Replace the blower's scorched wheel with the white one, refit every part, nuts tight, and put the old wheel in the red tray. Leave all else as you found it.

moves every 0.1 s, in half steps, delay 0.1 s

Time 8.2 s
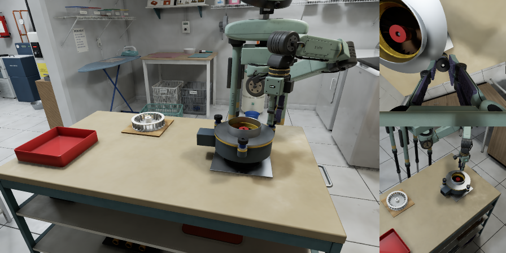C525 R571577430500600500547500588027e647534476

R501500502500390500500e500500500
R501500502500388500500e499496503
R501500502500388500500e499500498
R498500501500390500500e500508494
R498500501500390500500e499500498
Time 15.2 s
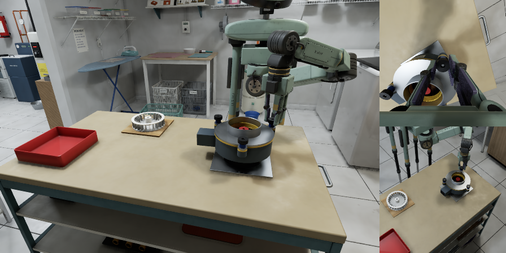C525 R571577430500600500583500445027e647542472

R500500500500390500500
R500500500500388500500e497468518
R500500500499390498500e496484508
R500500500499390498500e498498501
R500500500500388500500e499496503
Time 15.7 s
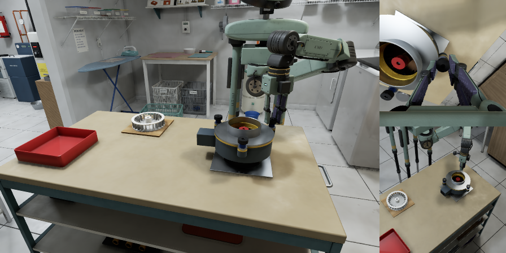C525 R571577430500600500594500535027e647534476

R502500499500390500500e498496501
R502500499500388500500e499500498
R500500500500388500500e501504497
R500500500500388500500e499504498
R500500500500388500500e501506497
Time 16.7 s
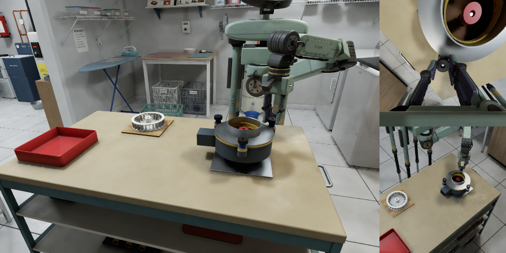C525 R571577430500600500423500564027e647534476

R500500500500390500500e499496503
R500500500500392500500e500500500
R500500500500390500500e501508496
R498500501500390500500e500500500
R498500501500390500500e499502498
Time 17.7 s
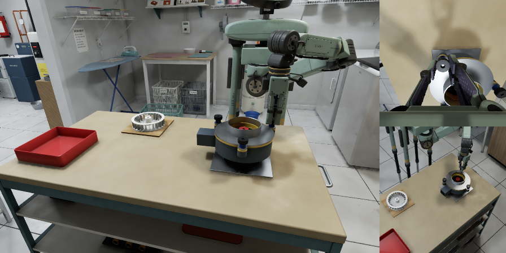C525 R571576430500600500492500400027e647532477

R499500498500434500500
hold
R499500498500496500500
hold
hold
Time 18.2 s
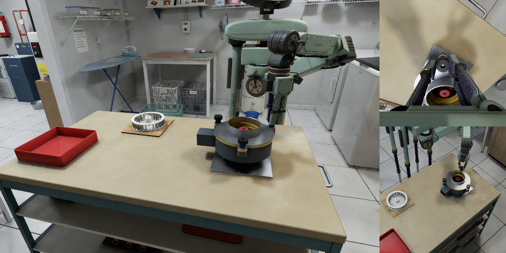C525 R571576430500600500522500402027e646530479

R499500498500502500510
hold
hold
hold
R501500502500508500500
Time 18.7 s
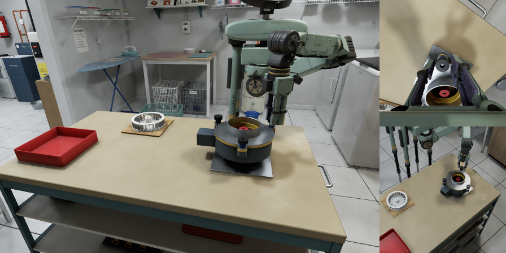C525 R571576430500600500521500402037e646530478

R500500500500546500500
R500500500500588500500
R500500500500608500500e505552469
R500500500500608500500
R500502500500610500500
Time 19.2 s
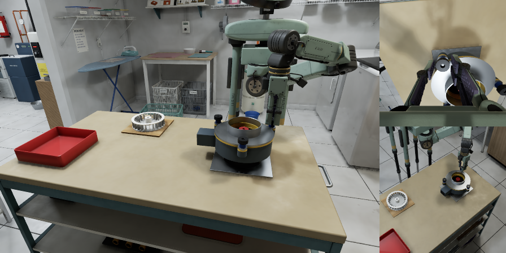C525 R571576430500600500448500414037e647540473

R500502500499610498500e496516489
R500500500499610498500e499494503
R500498500500612500500e501496502
R500500500500610500500e501496502
R500500500500612500500e499506496
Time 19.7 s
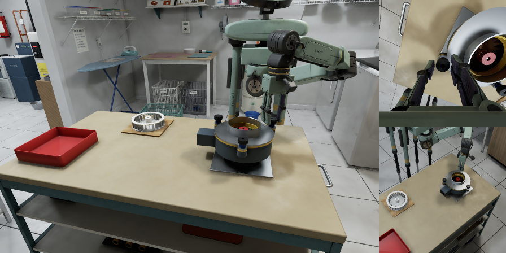C525 R571576430500600500400500502037e647542471

R500500500500610500500e500502500
R500500500500612500500e500500500
R500500500500608500500e500498500
R500500500500610500500e501496502
R500500500500612500500e500500500
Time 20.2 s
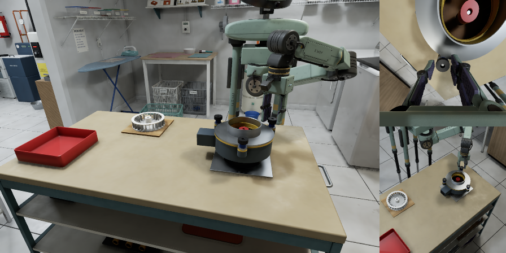C525 R571576430500600500443500582037e647542471

R500500500500610500500e499496503
R500500500500610500500e499504498
R500500500502610499500e499502498
R500500500502610499500e499502498
R500500500500612500500e500498500
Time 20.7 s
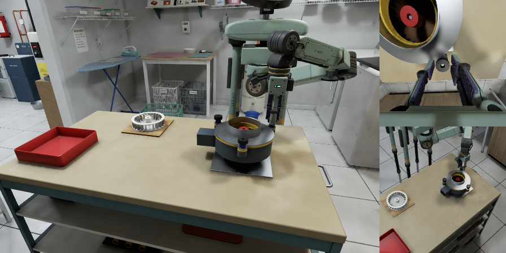C525 R571576430500600500551500586037e647543471

R500500500500612500500e501494504
R500500500500610500500e500500500
R500500500500610500500e499504498
R500500500500612500500e499506496
R500500500500612500500e501496502
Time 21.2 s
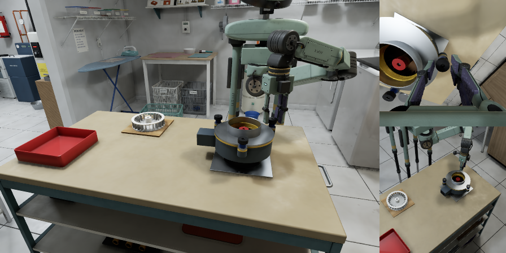C525 R571576430500600500600500499037e647543471

R500500500500602500500e499502498
R500500500500566500500
R500500500500522500500
R500500500
hold
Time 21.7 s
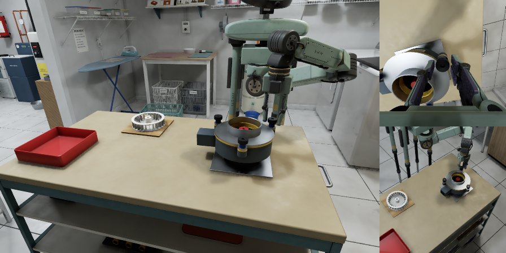C525 R571576430500600500587500451037e647544470

R500500500500500500480
hold
hold
hold
hold
hold
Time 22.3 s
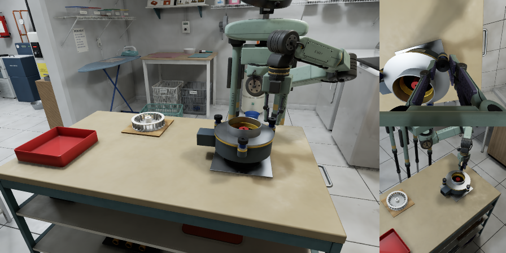C525 R571576430500600500587500451028e647544470

hold
hold
R500500500500492500500
R500500500500454500500
R500500500500412500500
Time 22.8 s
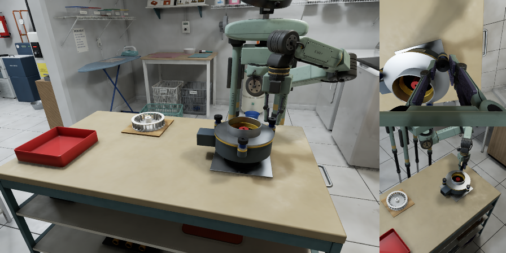C525 R571576430500600500588500453027e647544471

R502500499500392500500e498450528
R502500499500392500500
R502500499500390500500e498476513
R500500500500388500500e500500500
R500500500500390500500e500500500
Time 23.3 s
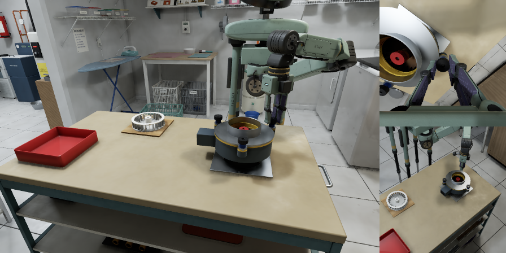C525 R571576430500600500590500544027e647534476

R500500500500390500500e499502498
R500500500500388500500e501498502
R500500500500392500500e501498502
R500500500500390500500e500502500
R500500500500386500500e501496504
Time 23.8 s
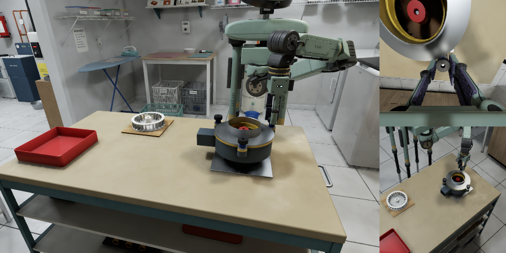C525 R571576430500600500497500600027e647534476

R500500500500388500500e500500500
R500500500500388500500e501498502
R500500500500390500500e501498502
R500500500500388500500e501508496
R500500500500390500500e499504496
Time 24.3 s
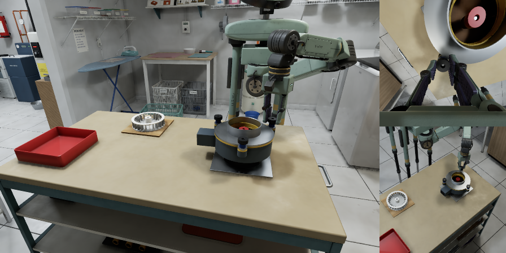C525 R571576430500600500417500555027e647533476

R498500501500388500500e500498500
R498500501500390500500e500500500
R498500501500390500500e499496503
R500500500500388500500e500500500
R500500500500388500500e498496501
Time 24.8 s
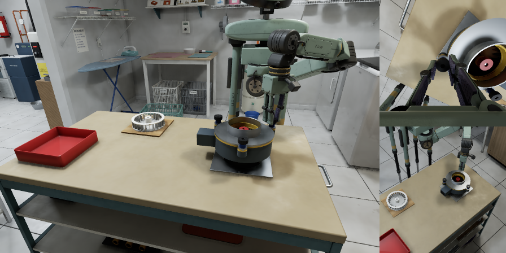C525 R571576430500600500410500457027e647534476

R500500500500390500500e498496501
R497500499500390500500e497500499
R499500498500390500500e496494501
R499500498500394500500
R499500498500434500500
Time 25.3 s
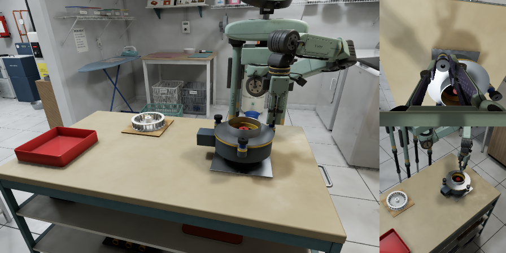C525 R571576430500600500492500400027e647533477

hold
hold
R499500498500500500500
R499500498500500500510
hold
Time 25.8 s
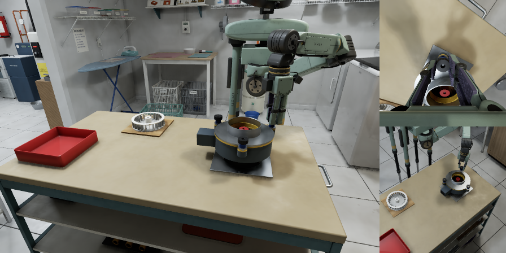C525 R571576430500600500522500402027e646529479

hold
hold
R501500502500508500500
R500500500500546500500
R500500500500588500500e504544472
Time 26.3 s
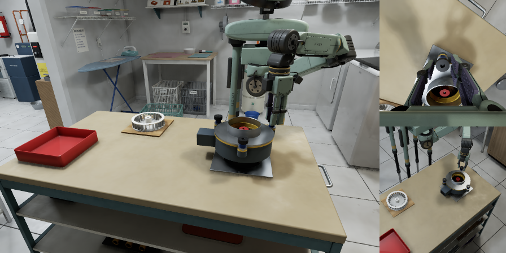C525 R571576430500600500515500401037e646531478

R500502500500608500500
R500502500500610500500
R500500500499612498500
R500500500499610498500e498518488
R500500500500610500500e498508494
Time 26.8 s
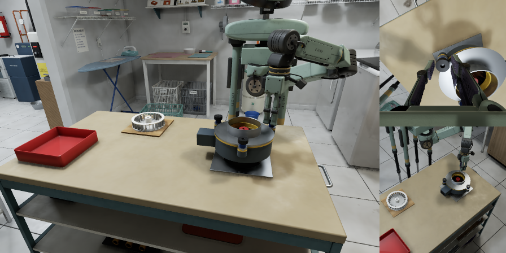C525 R571576430500600500432500427037e647542472

R500500500500610500500e500502500
R500500500500612500500e499496503
R500500500500612500500e500500500
R500500500500610500500e501496502
R500500500500610500500e500498500
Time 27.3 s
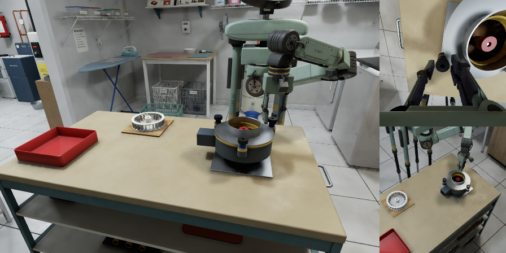C525 R571576430500600500403500523037e647542471

R500500500500612500500e501498502
R500500500500610500500e499506496
R502500499500610500500e499504498
R500500500500610500500e501496502
R500500500500608500500e500500500
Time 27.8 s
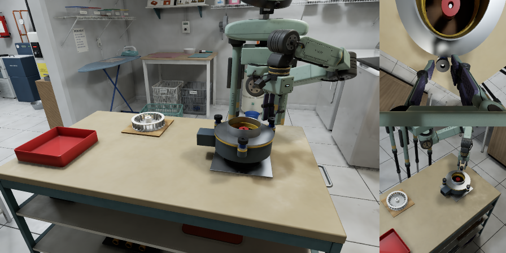C525 R571576430500600500471500596037e647543471

R500500500500608500500e499494503
R500500500500610500500e501498502
R500500500500610500500e500498500
R500500500500612500500e499506496
R500500500500610500500e499504498
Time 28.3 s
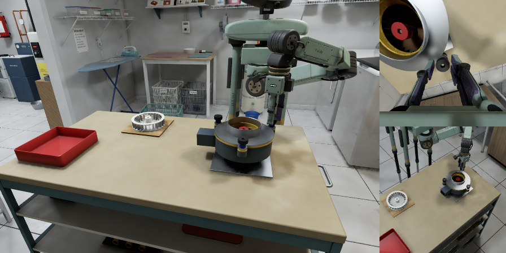C525 R571576430500600500576500566037e647542471

R500500500500608500500e499494503
R500500500500612500500e500500500
R500500500500612500500e500498500
R500500500500604500500e499504496
R501500502500564500500
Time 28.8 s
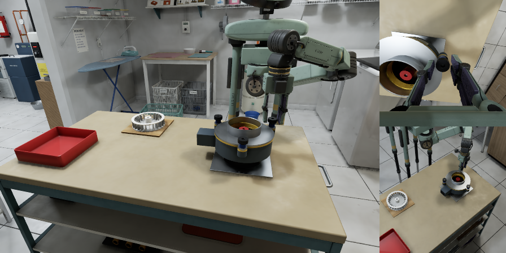C525 R571576430500600500598500478037e647542471

R500500500500522500500
hold
R500500500
R500500500500500500480
hold
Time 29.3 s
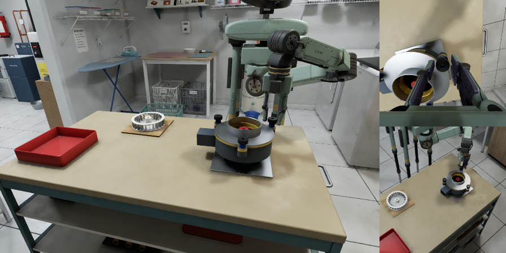C525 R571576430500600500587500451037e647544471

hold
hold
hold
hold
hold
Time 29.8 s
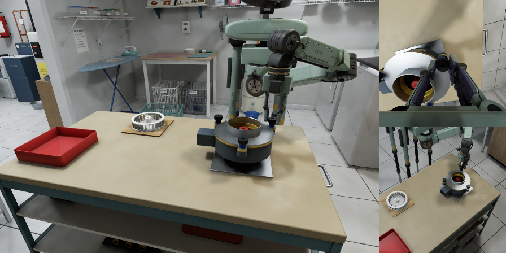C525 R571576430500600500587500451028e647544470

hold
R500500500499492498500
R500500500499454498500
R502500499500412500500
R502500499500392500500e501450531
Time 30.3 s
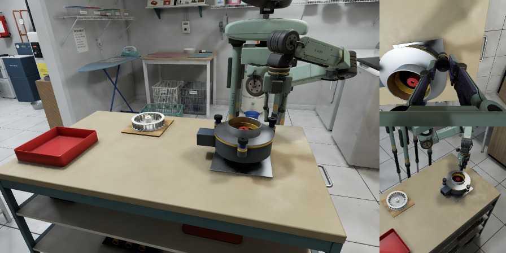C525 R571576430500600500598500483027e647540473

R502500499500388500500e496452528
R500500500500386500500e498476513
R500500500500388500500e498496501
R500498500500390500500e499494503
R500498500500392500500e500500500
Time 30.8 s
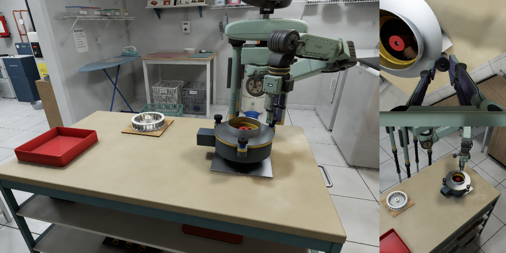C525 R571576430500600500572500570027e647534476

R501498502500388500500e499496503
R501498502500390500500e498496501
R500498500500388500500e499500498
R500498500500390500500e499502498
R500498500500388500500e499502498
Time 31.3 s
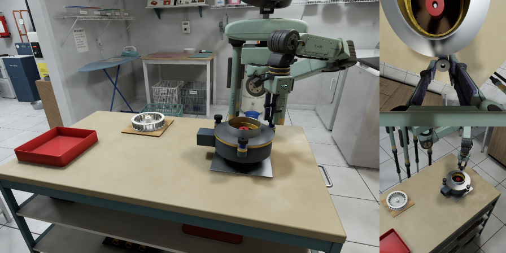C525 R571576430500600500476500597027e647534476

R498498501500388500500e499502498
R498498501500390500500e499494503
R498498501500390500500e497500499
R500496500500390500500e499496503
R500496500500388500500e501498502
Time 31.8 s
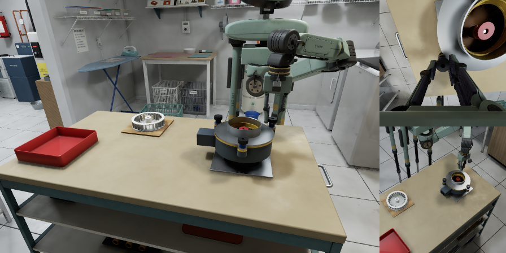C525 R571576430500600500404500528027e647534476

R498496501500388500500e501506496
R498496501500388500500e499500498
R498496501500388500500e498496501
R499496498499388498500e498498501
R499496498499390498500e497492503
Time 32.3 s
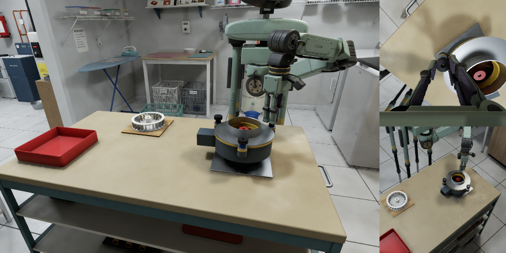C525 R571576430500600500428500431027e647534476

R499496498500388500500e498498501
R499494498500388500500e498486507
R500496500500396500500
R500500500499434498500
R500500500500478500500
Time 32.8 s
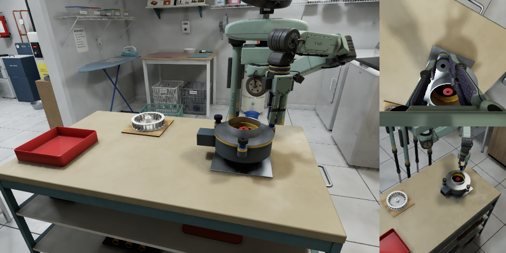C525 R571575430500600500518500402027e646530478

hold
R502500499500500500500
R500498500500502500500
R503480501500514500500
R509464503500532500500
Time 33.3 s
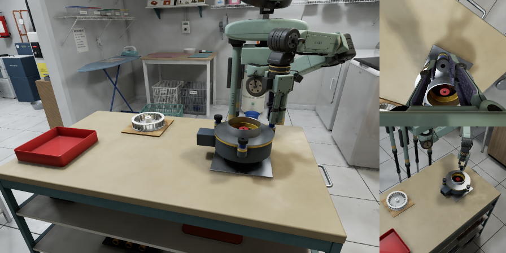C525 R571573430500600500517500401027e646528479

R536474510500550500500e525526505
R566498517500562500500e549550516
R586522522500570500500
R591538524499572498500
R582558521501570497500e558550551
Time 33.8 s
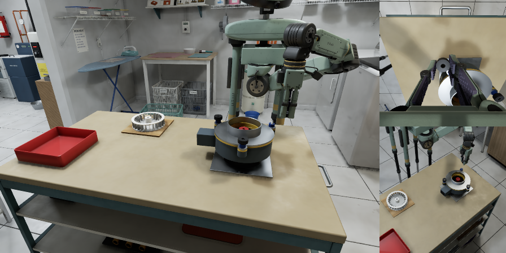C525 R587573434499600499467499406027e655538483

R568576517501568497500e550532560
R550590514502570499500e538532547
R535598510500572500500e529528539
R520594504500570500500e521536521
R511584503500568500500
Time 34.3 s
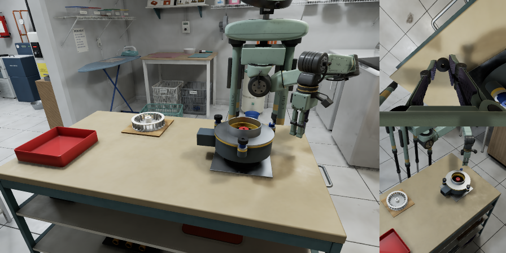C525 R602599438500600500412500452027e669551497

R503560501500548500500
R501534502498524501500
R500516500498510501500
hold
hold
